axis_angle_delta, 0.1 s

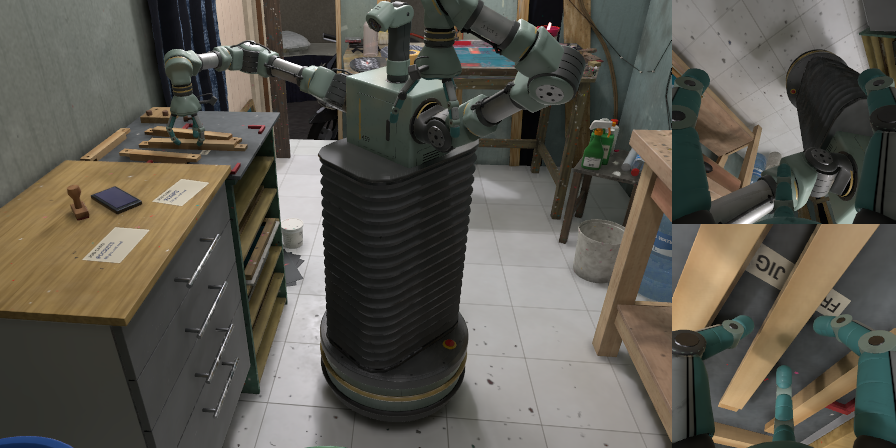R 447 -511 955, 0 -1 -100, 73 69 -1, 65, tips 0 -41 146, 35 20 146, -35 20 146. L 274 358 1211, 0 0 -100, 68 -74 0, 142, tips 0 82 147, 71 -41 147, -71 -41 147. Base. Camera 1109 1082 1599, -53 -68 -51, -78 63 -2

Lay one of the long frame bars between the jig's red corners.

right position: 0.0 -0.1 -1.4; rotation: -0.22 -0.97 0.14 0.1; gripper: 6.6; index: 0.0 0.0 0.1; middle: 0.0 0.0 0.1
left position: 0.0 0.0 0.0
base: 0.0 0.0 0.0
